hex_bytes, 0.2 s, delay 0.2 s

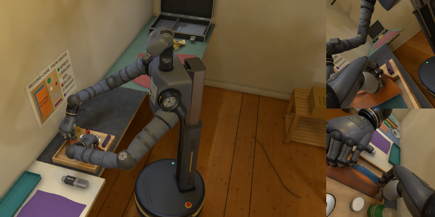R -513 1245 1193, 0 100 0, -35 0 -94, 0, tips 16 41 123, 22 54 126, 4 56 125, -13 49 122, -28 51 109. L -370 1258 1143, 11 91 39, -29 41 -86, 0, tips 16 -38 123, 21 -53 124, 3 -48 126, -12 -47 122, -28 -49 109. Base. Camera 1343, 1 65 76, 100 -1 0

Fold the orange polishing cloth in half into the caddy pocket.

80787B876800800800FFF80080080080080080080080080080080080080080080080086D85C800800800FFF800800800800800800800800800800800800800800800800800800
